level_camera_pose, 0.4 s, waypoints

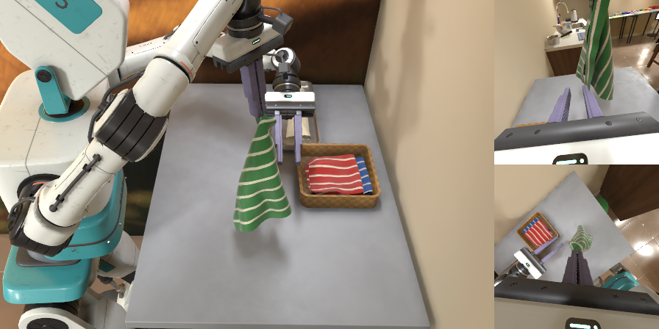R 22 566 762, 14 99 -4, -74 8 -66, 3. L 98 757 824, 0 45 -89, -100 0 0, 30. Base. Camera 938, 0 68 73, 100 0 0
R505642440514599496426508434003 L524689456500545411400500500030 B500500500

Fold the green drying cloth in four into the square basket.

R505642440514599496426508434002 L524691452
